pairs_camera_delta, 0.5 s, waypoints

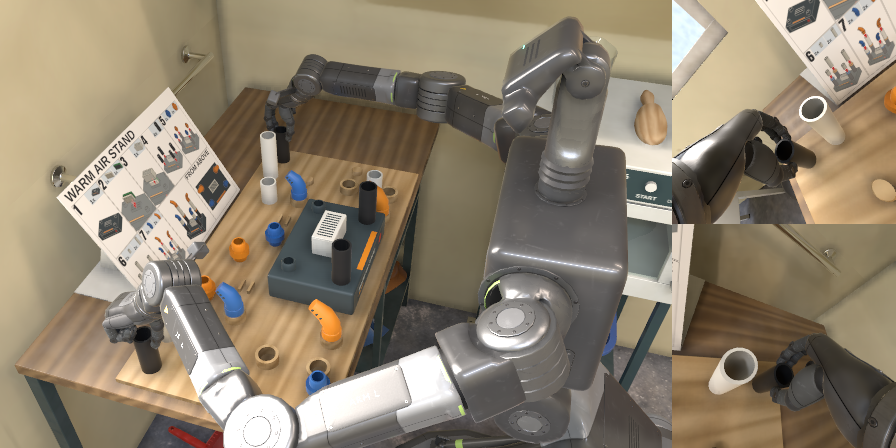R -138 -231 1665, 0 76 65, -70 -47 54, 32, tips 15 22 124, 24 70 126, 7 69 125, -10 40 66, -21 39 59. L -341 200 1162, -1 76 65, 92 26 -29, 32, tips 15 -23 124, 24 -70 126, 7 -70 125, -10 -40 66, -21 -39 59. Base. Camera 1009, 0 -76 -65

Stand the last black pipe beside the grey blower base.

R: position x=+0 y=+2 z=+1 grip=-18 thumb thumb_x=+4 thumb_y=+38 thumb_z=-15 index index_x=-3 index_y=-20 index_z=-6 middle middle_x=-2 middle_y=-18 middle_z=-7 ring ring_x=+0 ring_y=+0 ring_z=-3 little little_x=+0 little_y=+0 little_z=-3 | L: position x=+1 y=+1 z=+0 rotation rx=+0.0 ry=+0.6 rz=+0.4 grip=-18 thumb thumb_x=+4 thumb_y=-35 thumb_z=-14 index index_x=-2 index_y=+18 index_z=-5 middle middle_x=-1 middle_y=+15 middle_z=-7 ring ring_x=+0 ring_y=+0 ring_z=-3 little little_x=+1 little_y=-1 little_z=-3 | base forward=+0 left=+0 turn_left=+0.0
